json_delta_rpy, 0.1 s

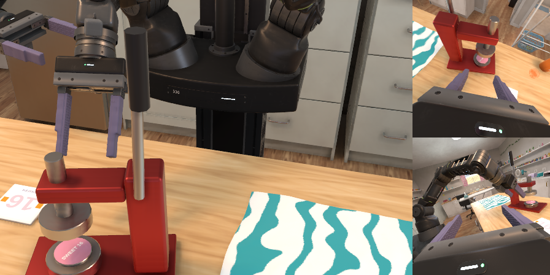R 417 -240 194, 25 97 -7, 96 -25 -8, 110. L 670 -61 138, 64 12 -76, 19 -98 1, 68. Camera 1233 286 567, -81 -22 -54, -26 97 0

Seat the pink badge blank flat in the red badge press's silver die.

{"done": true}
